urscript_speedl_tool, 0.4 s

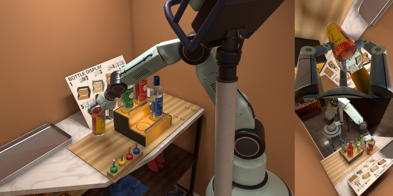R -235 649 970, -46 81 36, -63 -58 51, 58, tips 0 -36 145, 36 18 146, -32 15 146. Base. Camera 806, 0 51 86, 100 1 0

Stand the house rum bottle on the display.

speedl(in_tool([-0.003, 0.087, -0.196, 0.05, 0.00, 0.00]), a=5)
rq_move(178)
set_thumb([0.000, 0.000, 0.000])
set_index([-0.002, 0.003, 0.002])
set_middle([0.003, 0.003, 0.001])
set_base([0.000, 0.000, 0.000])
